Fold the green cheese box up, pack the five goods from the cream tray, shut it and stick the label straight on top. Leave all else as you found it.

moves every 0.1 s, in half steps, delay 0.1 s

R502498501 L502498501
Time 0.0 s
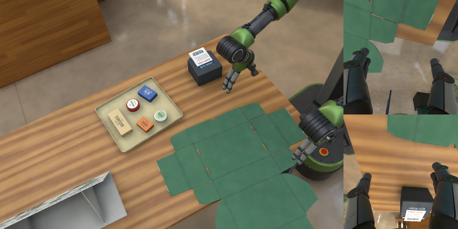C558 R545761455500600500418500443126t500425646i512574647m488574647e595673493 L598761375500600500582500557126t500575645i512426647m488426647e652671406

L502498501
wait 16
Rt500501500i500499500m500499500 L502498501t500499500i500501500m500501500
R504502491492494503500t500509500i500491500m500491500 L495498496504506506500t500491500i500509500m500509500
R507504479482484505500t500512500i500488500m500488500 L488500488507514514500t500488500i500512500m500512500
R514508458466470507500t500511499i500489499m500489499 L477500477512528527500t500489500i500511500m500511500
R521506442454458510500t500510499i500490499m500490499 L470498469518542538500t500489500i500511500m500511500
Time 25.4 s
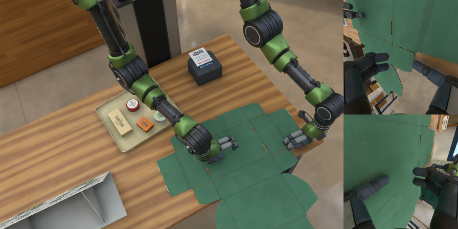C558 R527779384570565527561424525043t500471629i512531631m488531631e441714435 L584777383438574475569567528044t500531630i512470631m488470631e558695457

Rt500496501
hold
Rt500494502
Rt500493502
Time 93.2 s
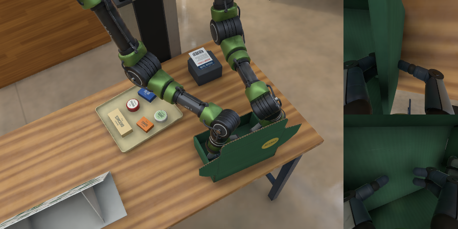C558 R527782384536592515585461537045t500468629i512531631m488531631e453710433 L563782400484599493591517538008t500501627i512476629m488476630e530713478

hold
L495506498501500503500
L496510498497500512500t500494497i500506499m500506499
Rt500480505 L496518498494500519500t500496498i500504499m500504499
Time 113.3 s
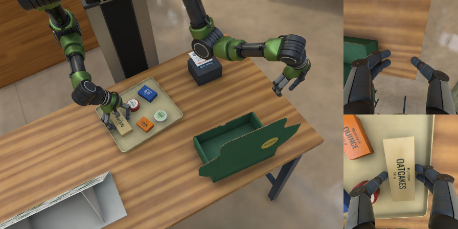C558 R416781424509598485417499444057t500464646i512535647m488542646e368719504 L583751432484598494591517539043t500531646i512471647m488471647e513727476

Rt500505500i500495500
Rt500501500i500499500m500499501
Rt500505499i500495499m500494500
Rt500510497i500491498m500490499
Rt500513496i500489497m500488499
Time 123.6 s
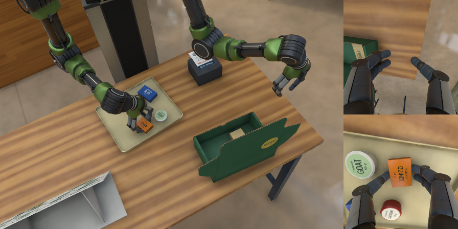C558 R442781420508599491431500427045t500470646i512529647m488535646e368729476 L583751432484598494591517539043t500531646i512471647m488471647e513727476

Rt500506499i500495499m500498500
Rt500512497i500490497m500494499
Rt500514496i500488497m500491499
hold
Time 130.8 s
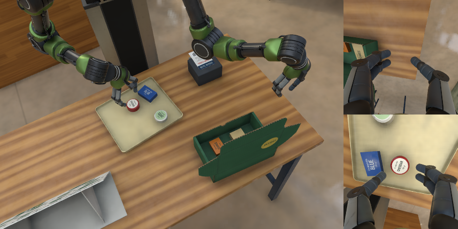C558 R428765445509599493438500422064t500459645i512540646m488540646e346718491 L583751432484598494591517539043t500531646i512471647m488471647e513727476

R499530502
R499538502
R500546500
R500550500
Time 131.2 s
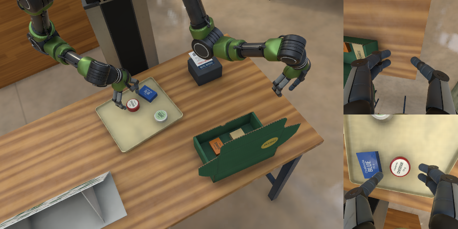C558 R428770445509599493438500422075t500453645i512546646m488545646e346718491 L583751432484598494591517539043t500531646i512471647m488471647e513727476

R499552502
R499552502
R499542502
R499530502
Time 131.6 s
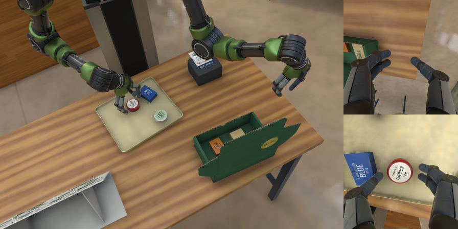C558 R428778445509599493438500422076t500453645i512546646m488545646e346718491 L583751432484598494591517539043t500531646i512471647m488471647e513727476

R499516502
hold
hold
hold
Rt500506500i500495500m500494500
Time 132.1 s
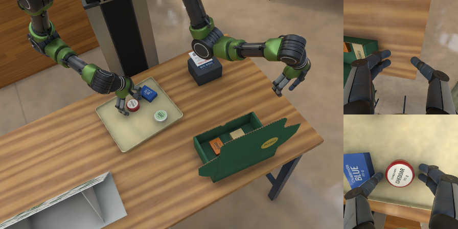C558 R428781445509599493438500422076t500453645i512546646m488546646e346718490 L583751432484598494591517539043t500531646i512471647m488471647e513727476

hold
Rt500506500i500495500
Rt500505500i500495500m500494501
Rt500505500i500495500
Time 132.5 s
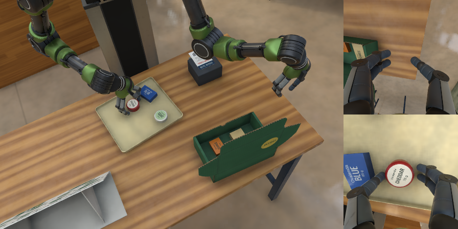C558 R428781445509599493438500422066t500459645i512541646m488543646e346718490 L583751432484598494591517539043t500531646i512471647m488471647e513727476

Rt500505500i500495500
R499502502t500505500i500495500m500495500
Rt500505500i500495500
Rt500501500i500495500m500495500
Rt500499500i500501500m500495500
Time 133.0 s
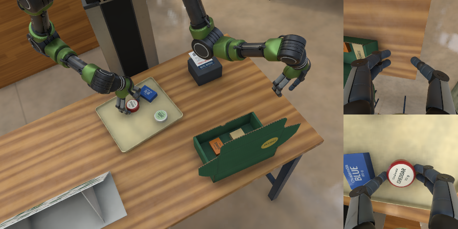C558 R428781445509599492438500422056t500464645i512535647m488540646e346718490 L583751432484598494591517539043t500531646i512471647m488471647e513727476

Ri500501500
Rm500495500
hold
Rm500495500
hold
Rm500495500
hold
Rm500495501
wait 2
Rm500495500
Rm500499500
Rt500505499i500496499m500496499
Rt500511498i500492499m500492499
Rt500514497i500489498m500489498
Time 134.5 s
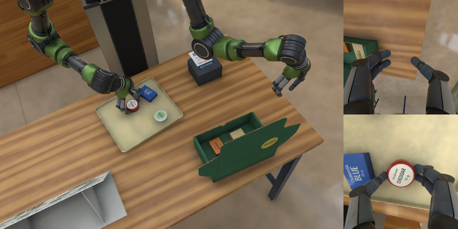C558 R428781445509599492438500422054t500464645i512536646m488535646e346718490 L583751432484598494591517539043t500531646i512471647m488471647e513727476

Rt500512498
Rt500512498i500488499m500488499
hold
Ri500488498
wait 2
R499496502
R499486502
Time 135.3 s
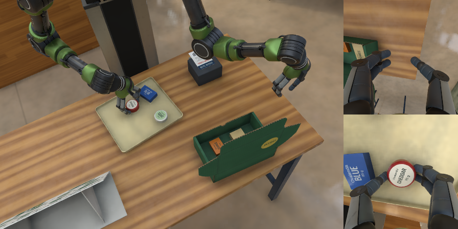C558 R428781445509599493438500422050t500467645i512535646m488534646e346718490 L583751432484598494591517539043t500531646i512471647m488471647e513727476

R502466501
R510444498500502500500
R537430486500506500500
R571428472499510502500
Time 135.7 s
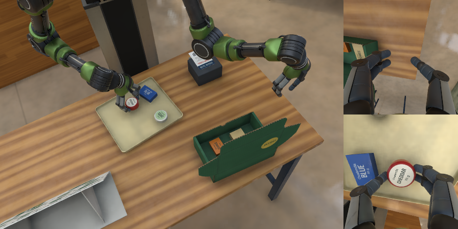C558 R429775445509599493437500422050t500466645i512534646m488533647e346718490 L583751432484598494591517539043t500531646i512471647m488471647e513727476

R611440457498514504500
R640452445498518505500
R657464440498522504500
R664468439498522504500
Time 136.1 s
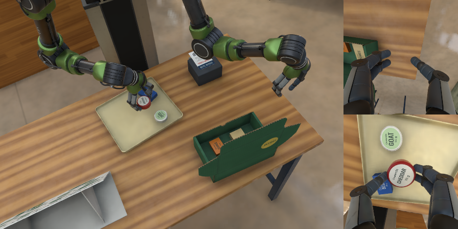C558 R447766437506599491431498427050t500466645i512534646m488533647e357726476 L583751432484599494591517539043t500531646i512471647m488471647e513727476

R664470439497522501500
R662468438497522501500
R663468436498522499500
R663470436499522497500
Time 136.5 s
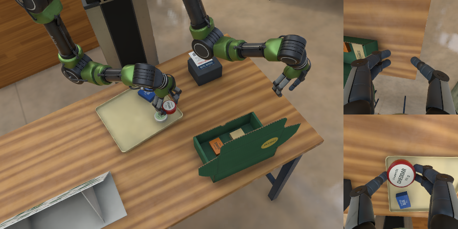C558 R474761427503599490423495437050t500466645i512534646m488533647e382732459 L583751432484599494591517539043t500531646i512471647m488471647e513727476

R663472436499520497500
R663474436500520496500
R663478436500520496500
R661484435499520493500
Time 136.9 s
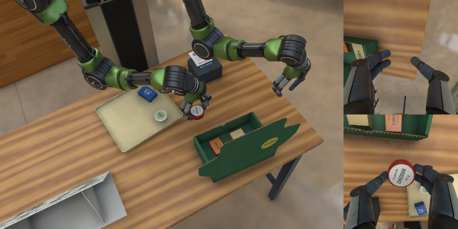C558 R502757416502599490415496447050t500466645i512534646m488533647e408728448 L583751432484599494591517539043t500531646i512471647m488471647e513727476

R661494435499520493500
R654506436499520493500
R628528447499516493500
R596550461499512493500
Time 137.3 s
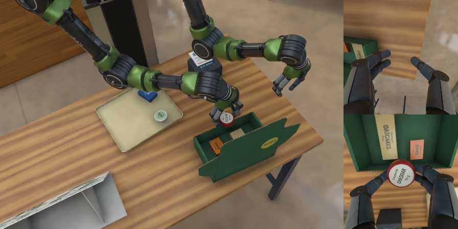C558 R529757405503599489410498457050t500466645i512534646m488533647e431717438 L583751432484599494591517539043t500531646i512471647m488471647e513727476

R553570478
R524578491
R503572497
R496558500
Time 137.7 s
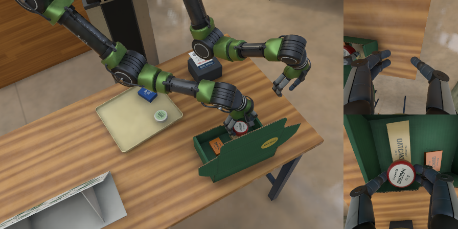C558 R539767401504599489408499461050t500466645i512534646m488533647e441709434 L583751432484598494591517539043t500531646i512471647m488471647e512727476

R496540500
R496526500
hold
hold
